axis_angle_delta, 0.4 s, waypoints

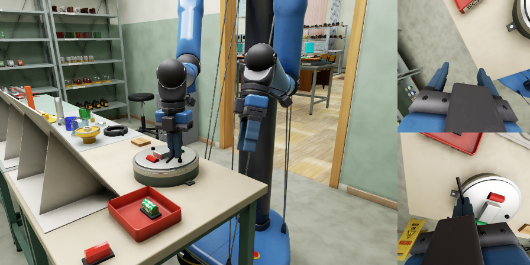R 484 111 99, 0 0 -100, 43 -90 0, 5. L 420 306 149, 37 10 -92, -65 -69 -33, 70. Base. Camera 961 671 399, -68 -66 -31, -69 72 -2

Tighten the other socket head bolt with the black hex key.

right position: -0.2 0.3 -0.2; rotation: -0.04 0.05 1.00 7.1; gripper: 2.2
left position: 0.0 -0.1 0.0
base: 0.0 0.0 0.0
